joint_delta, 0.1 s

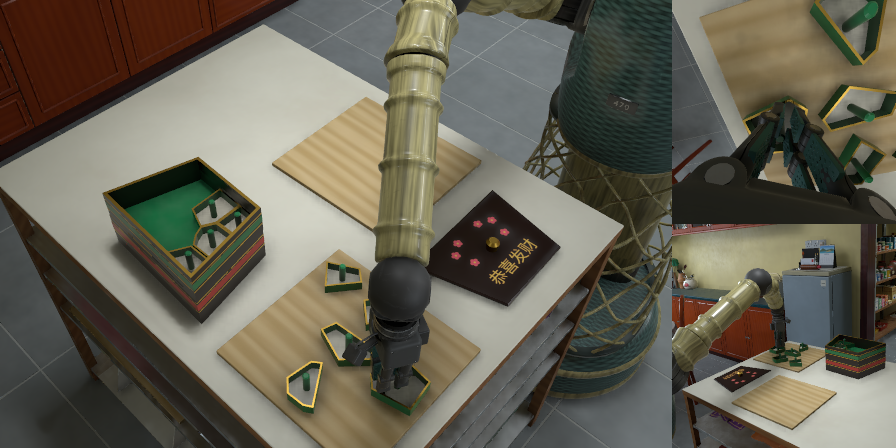R joints 118 7 33 66 -36 -63 68, 933 -62 58, -1 0 -100, -61 -79 1, 11. Torso joints 567. Base. Camera 1444 212 1049, -54 -40 -74, -60 80 0

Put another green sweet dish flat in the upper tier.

R508500501500503493499489 B500500500
